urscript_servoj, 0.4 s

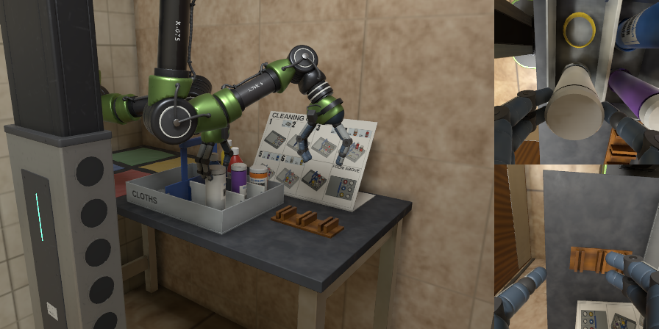R joints 26 -13 129 -31 -89 -133, 340 -414 232, 0 0 -100, -17 99 0, 66, tips 0 -42 145, 12 41 146, -12 41 146. L joints -71 -4 106 -37 -88 -113, 269 -116 156, 0 0 -100, 100 0 0, 49, tips 0 32 145, 12 -34 147, -12 -34 147. Torso joints 816. Base. Camera -562 -895 489, 75 60 -26, 63 -78 0
servoj([0.4609, -0.2350, 2.2447, -0.5438, -1.5521, -2.3198]) # right
rq_move(122) # right
set_thumb([0.000, -0.042, 0.145]) # right
set_index([0.012, 0.041, 0.146]) # right
set_middle([-0.012, 0.041, 0.146]) # right
servoj([-1.2332, -0.0631, 1.8546, -0.6480, -1.5297, -1.9739]) # left
rq_move(155) # left
set_thumb([0.000, 0.032, 0.145]) # left
set_index([0.012, -0.034, 0.147]) # left
set_middle([-0.012, -0.034, 0.147]) # left
set_torso([0.816])
set_base([0.000, 0.000, 0.0000])

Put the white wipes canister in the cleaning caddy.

rq_move(120) # right
set_thumb([0.000, -0.043, 0.145]) # right
servoj([-1.2323, -0.0650, 1.8425, -0.6482, -1.5171, -1.9659]) # left
rq_move(184) # left
set_thumb([0.000, 0.009, 0.138]) # left
set_index([0.012, -0.013, 0.142]) # left
set_middle([-0.012, -0.014, 0.142]) # left
